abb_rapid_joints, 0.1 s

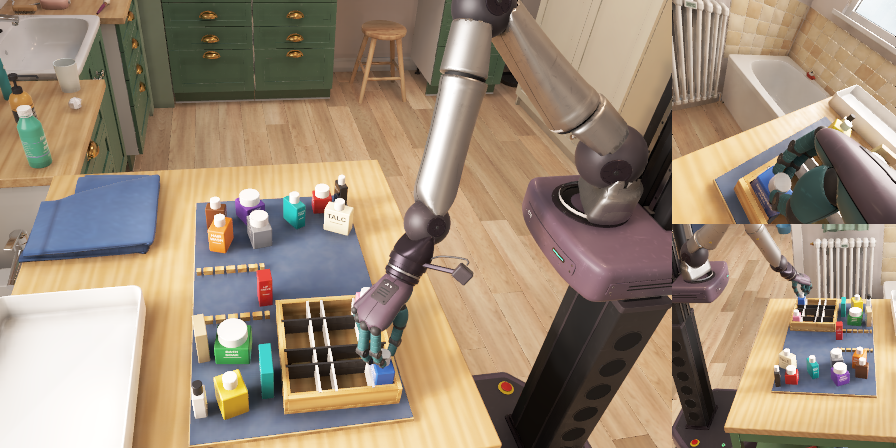R joints 22 50 36 119 -2 -12 -28, 478 165 103, -8 17 -98, 86 50 2, 16, tips 14 30 124, 24 60 125, 6 62 126, -10 43 56, -22 41 51. Torso joints 811. Base. Camera 707 745 872, -17 -76 -63, -98 17 6
MoveAbsJ [21.5,50.0,36.4,119.1,-2.2,-12.2,-27.8], vmax, fine, tool0;
g_MoveTo 16.0;
Set_thumb [13.9,30.1,124.2];
Set_index [23.5,60.2,125.0];
Set_middle [6.2,62.0,126.0];
Set_ring [-10.0,43.3,55.7];
Set_little [-21.8,41.5,50.9];
Set_torso [810.5];
Set_base [0.0,0.0,0.0];

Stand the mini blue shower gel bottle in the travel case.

MoveAbsJ [21.2,51.0,36.0,118.9,-2.4,-12.9,-28.0], vmax, fine, tool0;
g_MoveTo 1.2;
Set_thumb [15.3,49.2,118.2];
Set_index [22.3,52.2,122.7];
Set_middle [5.7,51.3,121.5];
Set_ring [-10.4,42.9,55.6];
Set_little [-21.4,41.5,50.9];
Set_base [-0.1,-0.2,0.0];
